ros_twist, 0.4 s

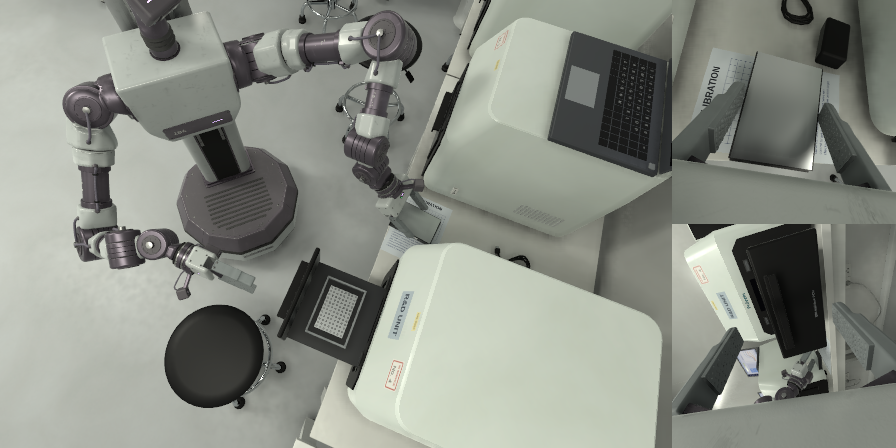R 598 -10 897, 70 70 -14, -9 -10 -99, 104. L 581 463 808, 58 45 -68, 62 -79 0, 84. Camera 820 73 1751, -31 18 -93, 39 92 4

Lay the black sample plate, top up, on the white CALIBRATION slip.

right_twist: {linear: {x: 0.000, y: 0.000, z: 0.000}, angular: {x: 0.00, y: 0.00, z: 0.00}}
right_gripper: {position: 0.104}
left_twist: {linear: {x: 0.016, y: 0.026, z: -0.068}, angular: {x: 0.00, y: 0.00, z: 0.11}}
left_gripper: {position: 0.081}
